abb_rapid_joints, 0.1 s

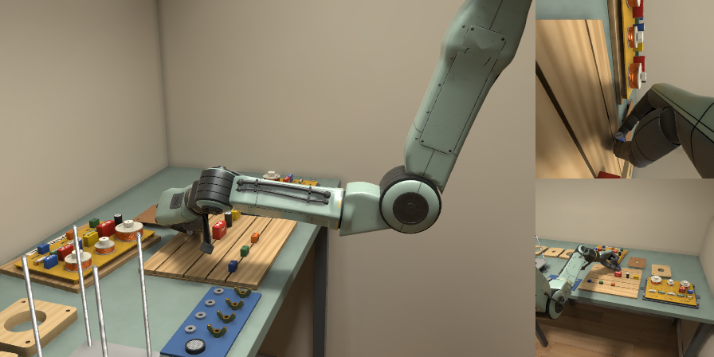R joints -14 10 85 -51 -58 1, 677 -31 34, 16 -75 -64, 99 16 6, 3, tips 19 40 149, 22 70 151, 8 52 82, -13 49 73. Torso joints 669. Camera 57 906 503, 39 -87 -30, -91 -41 -1
MoveAbsJ [-13.9,10.5,85.5,-51.1,-58.4,1.1], vmax, fine, tool0;
g_MoveTo 2.7;
Set_thumb [18.8,39.5,148.6];
Set_index [21.8,70.1,150.7];
Set_middle [8.2,52.5,82.3];
Set_ring [-13.4,49.4,73.5];
Set_torso [669.4];

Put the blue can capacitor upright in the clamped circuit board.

MoveAbsJ [-13.2,10.8,87.3,-48.3,-59.9,-0.4], vmax, fine, tool0;
g_MoveTo 0.0;
Set_thumb [20.0,43.9,147.8];
Set_index [22.3,65.9,149.6];
Set_middle [8.2,52.4,82.1];
Set_ring [-13.4,49.5,73.5];
